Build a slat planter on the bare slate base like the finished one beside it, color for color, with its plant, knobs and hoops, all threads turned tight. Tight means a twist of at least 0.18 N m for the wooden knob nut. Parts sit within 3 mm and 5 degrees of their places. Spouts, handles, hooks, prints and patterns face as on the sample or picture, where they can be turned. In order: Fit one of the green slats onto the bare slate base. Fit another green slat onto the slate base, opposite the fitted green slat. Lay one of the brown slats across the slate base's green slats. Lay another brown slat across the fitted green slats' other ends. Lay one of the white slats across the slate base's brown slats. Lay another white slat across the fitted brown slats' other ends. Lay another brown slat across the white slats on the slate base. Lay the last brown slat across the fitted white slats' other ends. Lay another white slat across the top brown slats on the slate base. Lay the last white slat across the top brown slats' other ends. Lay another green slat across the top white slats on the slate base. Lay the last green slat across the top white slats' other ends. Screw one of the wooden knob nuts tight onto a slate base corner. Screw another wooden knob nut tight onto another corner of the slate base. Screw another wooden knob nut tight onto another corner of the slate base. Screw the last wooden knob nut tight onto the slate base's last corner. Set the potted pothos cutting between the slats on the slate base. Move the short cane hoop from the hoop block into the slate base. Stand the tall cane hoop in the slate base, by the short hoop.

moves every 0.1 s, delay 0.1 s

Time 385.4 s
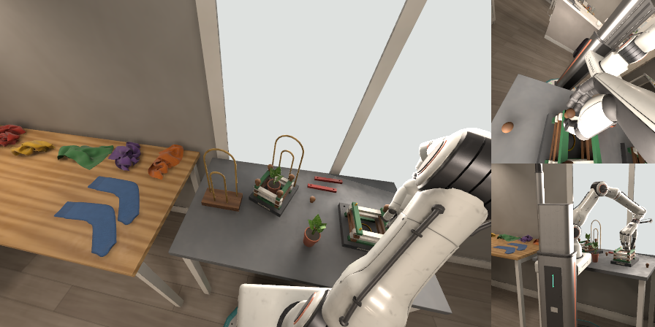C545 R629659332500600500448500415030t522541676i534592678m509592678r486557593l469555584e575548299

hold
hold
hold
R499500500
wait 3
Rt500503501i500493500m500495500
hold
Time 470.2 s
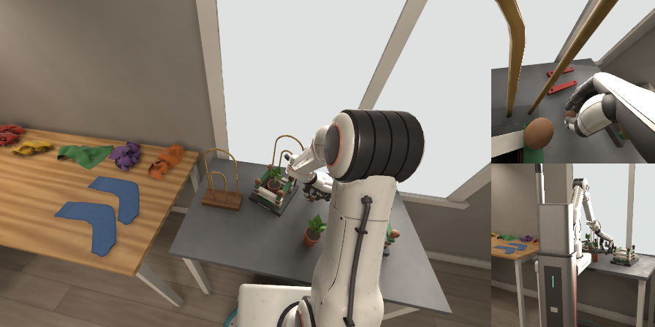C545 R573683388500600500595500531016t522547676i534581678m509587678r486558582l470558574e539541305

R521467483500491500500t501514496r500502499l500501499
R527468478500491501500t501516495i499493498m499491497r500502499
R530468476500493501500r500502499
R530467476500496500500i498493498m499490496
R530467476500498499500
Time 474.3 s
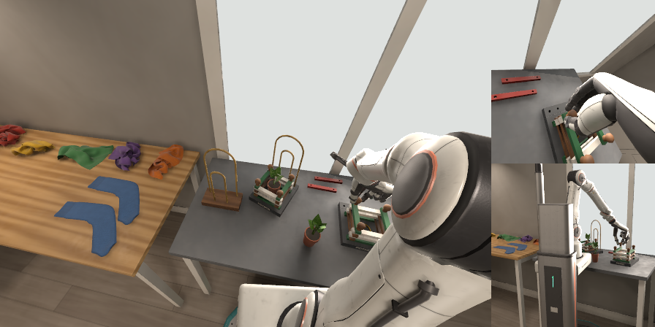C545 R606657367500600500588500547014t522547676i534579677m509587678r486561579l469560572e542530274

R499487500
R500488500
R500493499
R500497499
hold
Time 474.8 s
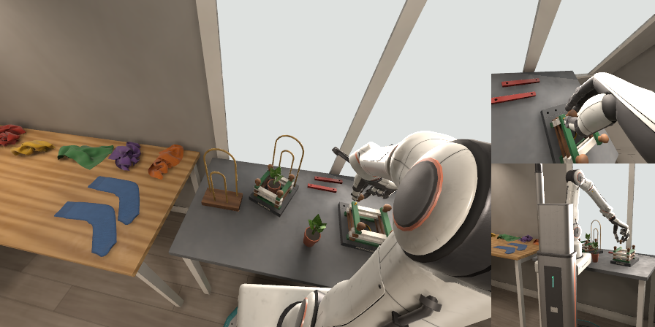C545 R606652367500600500588500547015t522547676i534579677m509587678r486561579l469560572e541529271

hold
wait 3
R501504499
R501508499
R501509500
R500508500
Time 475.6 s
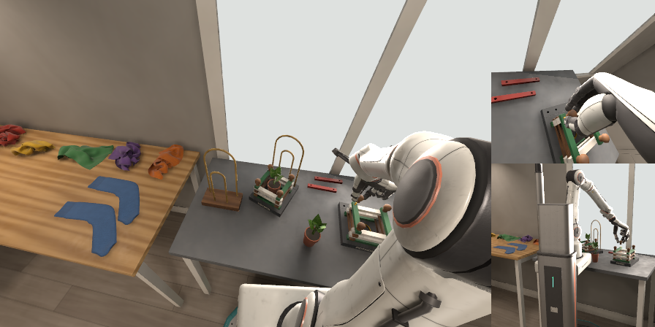C545 R607654367500600500588500547015t522547676i534579677m509587678r486561579l469560572e541530272

R500507499
R500507499
R500506499
R500505500
R500503500
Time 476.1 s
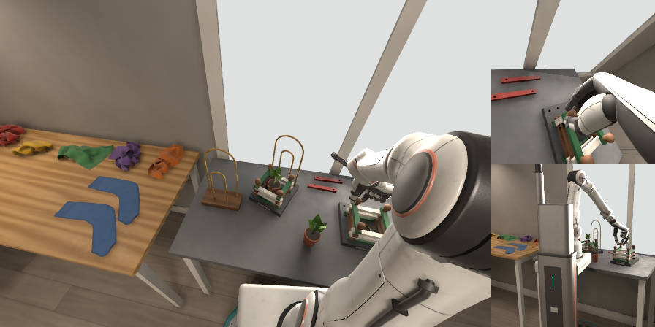C545 R607658367500600500588500547015t522547676i534579677m509587678r486561579l469560572e543530274

Rt498511497i500500501m500490496
Rt498513496
Rt498515496i500498500m499489496
Rt499516495i499497498m499488495
hold
Ri499498499
hold
R500500499501501500500t499518494i500497499m499487494
R500500497501506500500t499520494i499496499m499486494
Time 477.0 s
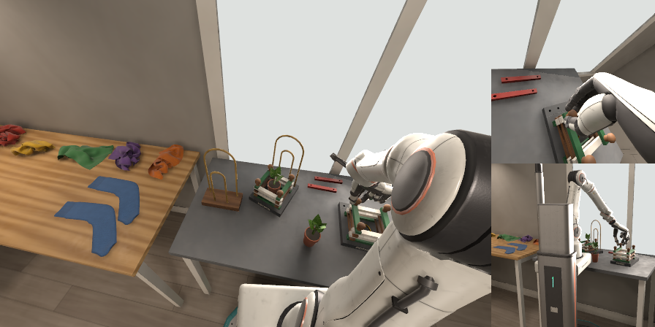C545 R607659367500600500588500547014t522547676i533579677m509587678r486561579l469560572e543530275

R499500496500513500500
R499500497499524500500
R500500498499534500500i499495498m500485493
R501499499499542500500
R501499499499547500500
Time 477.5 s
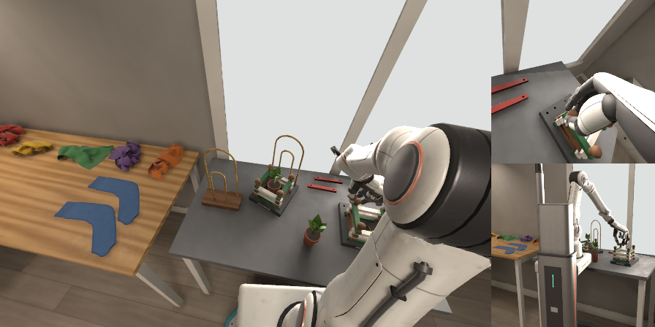C545 R607659367500600501599500514013t523549676i533580678m508588678r486561579l469560572e544531280

R500499499499548500500
R500499499499548500500
R500499500499547500500
R500499500499548501500
R501499499500548501500
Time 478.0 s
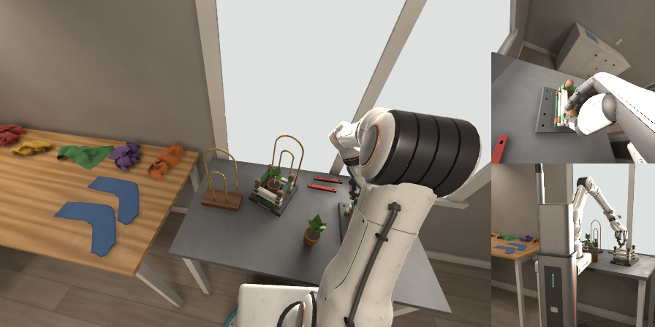C545 R608659367501600500572499430013t523549676i534580678m509588678r486561579l469560572e550541302

R501499499500548501500
R500498500500547501500
R500498500500547501500t497517494m499483493
R500499499501547500500
R500498499501548500500
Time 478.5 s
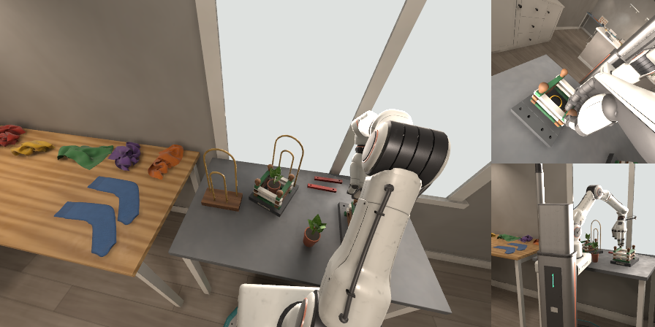C545 R609659366501600499488499401013t523550676i534581678m509589678r486561579l469560572e564555316

R500498499502547501500
R500498500502545500500
R499498500502536500500
R499498501502525500500
R500498502502513500500
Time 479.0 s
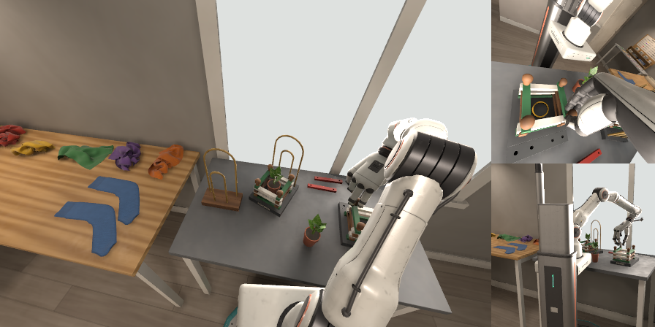C545 R609659365500600498418499443013t523550676i534581678m509589678r486561579l469560572e575558313

R500498502502504500500
hold
hold
R500496502t498508497i499497499m499491496
R501495502t500499500i500499500m500499500
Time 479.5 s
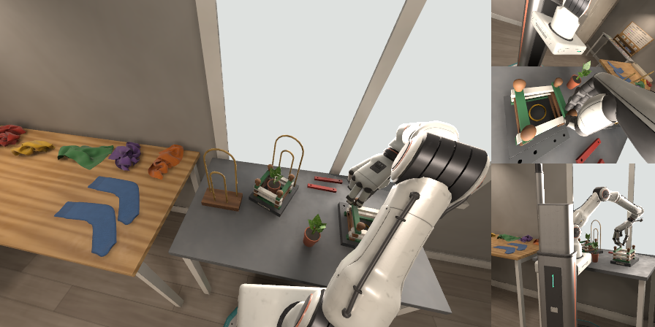C545 R609659365500600499411499454013t523550676i534581678m509589678r486561579l469560572e576557311

R501495502502497499500i500501500m500501500
R500496501501494499500t500498500i500501500m500501500
R500497501501486500500t500498500i499501499m500501499
R500499501501477500500t500497500i499501499m500502499
R501499501500466499500t499494500i499507499m500505499r500497504l501498504
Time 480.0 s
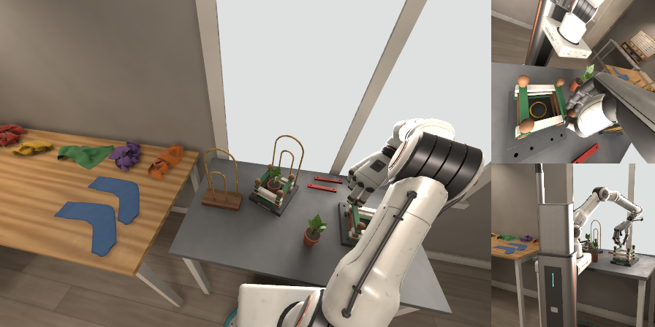C545 R609658366499600500420500441020t523547676i535586679m509592679r486561579l469560572e575557312

R500499502500458499500i499508499m500503499r500496505l500498504
R499499502500455500500i499507499m500499500r500497509l501497508
R499499501500454499500i500502500m500497500r500499505l500499505
R499498500500454499500r500500504
R499498500500454499500t499499501i500498501m500498500r500500503l500500502
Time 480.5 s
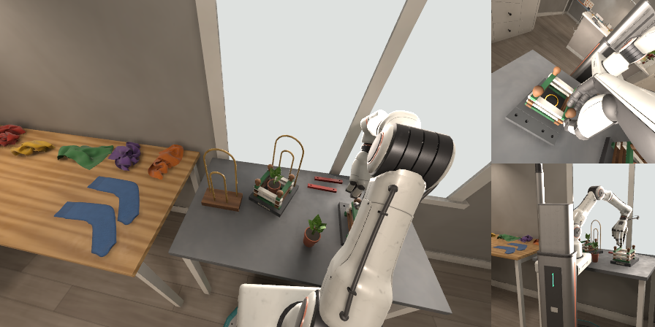C545 R608658367499600501486501401030t522542676i533594677m509593678r486557588l469556580e566555315

R499498500499455499500l501500502
R499498499499455499500i500499500r500500503l501500502
R498498499500454499500r500500503l501500502
R498498499500454499500r500500503l500500502
R498498499500453499500
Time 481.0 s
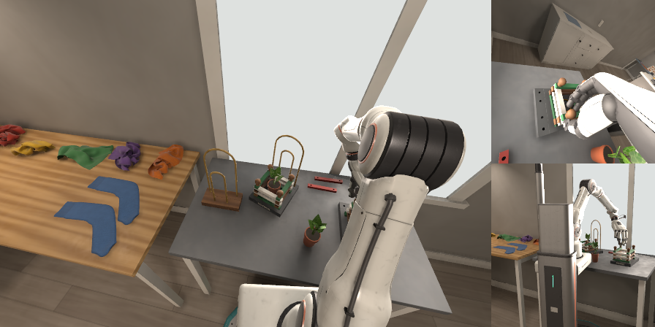C545 R608658367499600500559500419030t521541677i533592678m509592678r486557592l470556582e553544306

R498499498500454500500l500499501
R497499498501454500500l501499501
R497499497501454500500
R498498497501454500500
R498498497501456500500
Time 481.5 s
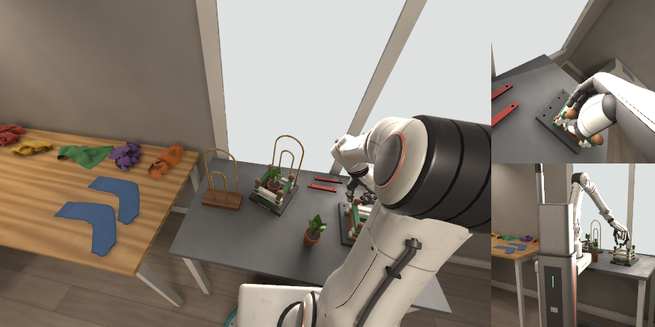C545 R607658367499600499600501501030t521541677i534592678m509592678r486557594l470555585e545533286

R498499497501465499500
R498499497501476499500
R499499498501487500500
hold
hold
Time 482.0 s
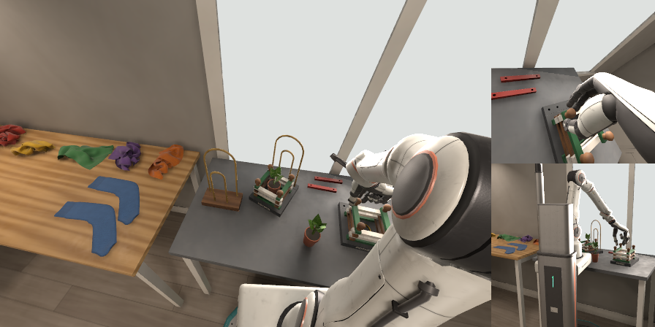C545 R606658366500600499589500546030t521541677i534592678m509592678r486557594l470555585e542530274

hold
Rt500506500i500496500m500495500
hold
R500499500500501500500t500506500i500495500m500495500
Rt500506499i500495500m500500499
R499500500500502500500t500506499i500495500m500501499
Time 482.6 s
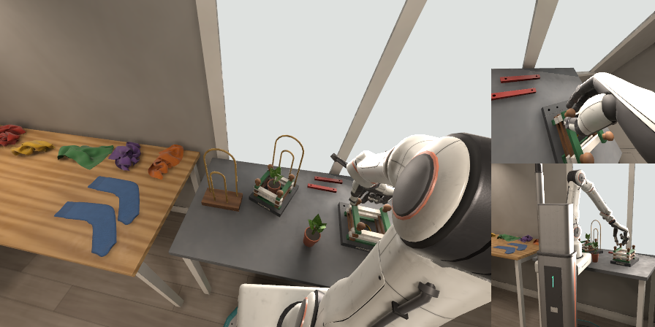C545 R606658366500600500589500546022t521546677i534588678m509589679r486557594l470555585e542530273

R499499499500505500500t500501499i500499500m500498499
R500499500500513500500t501508498i499497499m500492498r500500498l500500499
R500499501500521500500t502515495i498493497m499489496r500500496l501500496
R501500501500532500500t502517495i498492497m499490496r500500496
R501499501500541499500t502519494i499492497m499489496r500500496l501501496
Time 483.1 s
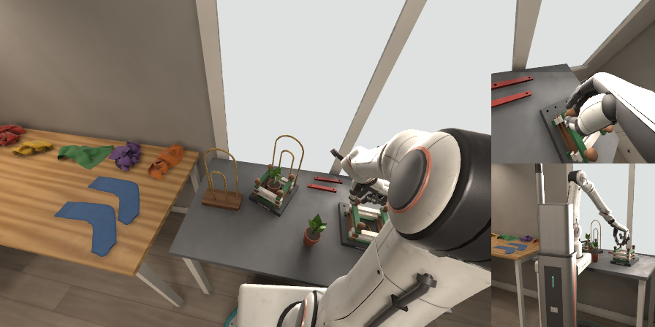C545 R606658366500600500595500532018t521548677i534586678m509589678r486557593l470555584e543531277

R501499502499545499500t502521493i499492497m500489496r500500496l501501496
R502499502499544500500r500500496
R502499501499545500500r500501496l500501497
R503499501499545500500r500501496l500501497
R503499501500545500500
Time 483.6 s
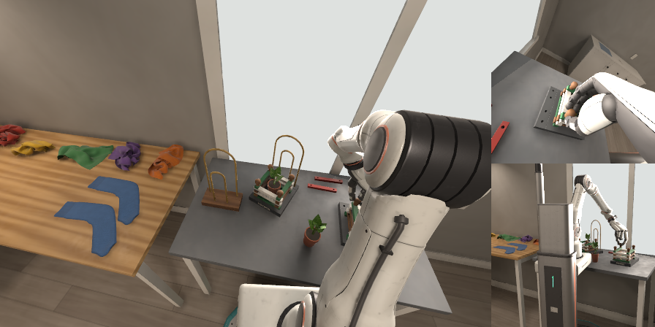C545 R607658367501600501585500448016t521549676i534584677m509588678r486557586l470557577e548538297

R503499501500544501500r499501496l500501497
R503499500500545501500
R503499500500545500500
R503499500500544500500t504520494r500502498l500501499
R503498499501545501500
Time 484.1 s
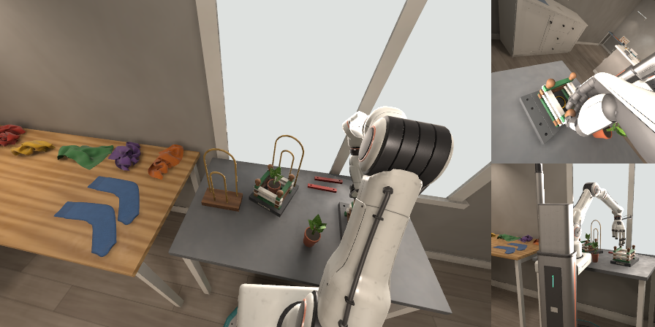C545 R608658367501600500524500403016t520549676i534584677m509588678r486558581l469558573e559550313

R503498498501545501500
R503499498501544500500
R502499498501544500500
R502498497501543500500
R502498497501534501500
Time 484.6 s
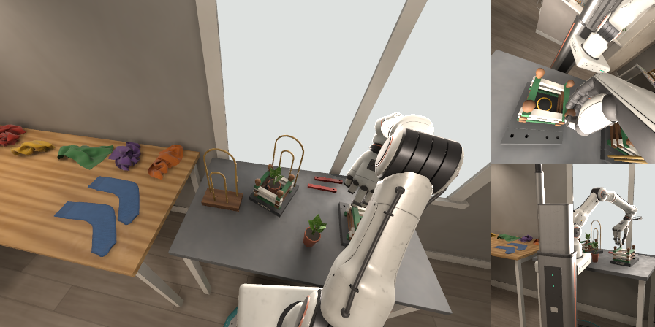C545 R609658366501600499436500424015t522550676i534585677m509589678r486560580l469559573e572558315

R501498498502523501500
R501498498502512500500
hold
hold
Rt502514495i498493498m499490496r499501499
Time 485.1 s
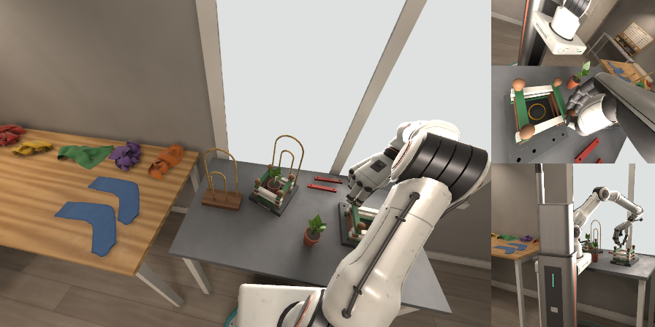C545 R609658365500600500412500453015t522550676i534585677m509589678r486560580l469559573e576557310

Rt501505499i499498500m500497499r500501500
R501499499500498500500t500499500i500501500m500501500r500499500
R501499499500494500500t500499500i500501500r500499500
R501499500501486499500t500498500i500502500m500501500
R500499500501478499500t500498500i500502500m500501500
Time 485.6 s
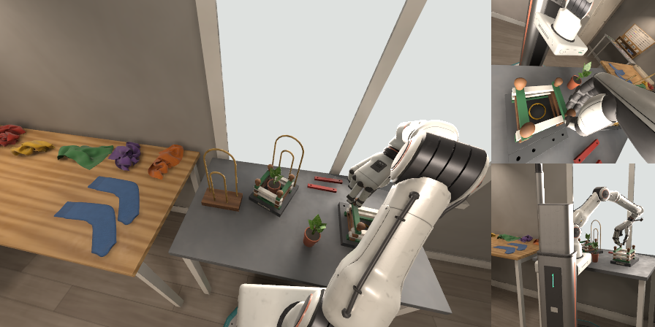C545 R609658365499600500414499450019t522549677i534587678m509591679r486560580l469559573e576557311

R500499501500468500500t500494500i500504499m500503499r500500502l500499502
R499500502499458500500t500494500i500504500r500497504l500500504
R499500502499455499500t500495500i500502500r500498508l500499505
R498499501500456499500r500499506l502496505
R498499500500455500500m500498500r500500504l501497505
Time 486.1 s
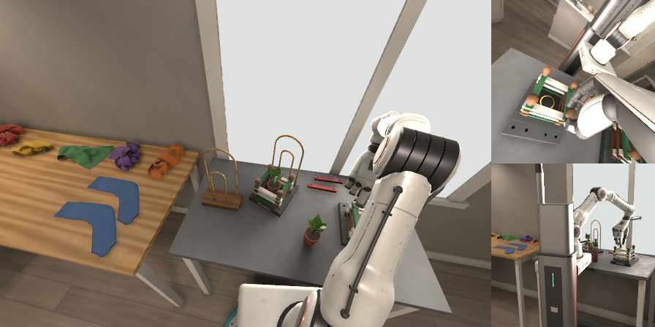C545 R609658366500600501462500408030t521542676i534592678m509595678r486557584l469559576e568557315

R498498500499454499500r500500503l500500504
R497498500499455499500m500498500r500500503l500501504
R497499500500456499500r500500503l501500503
R497499499500455499500r500500503
R497499499500455499500m500499500r500500503l501499501
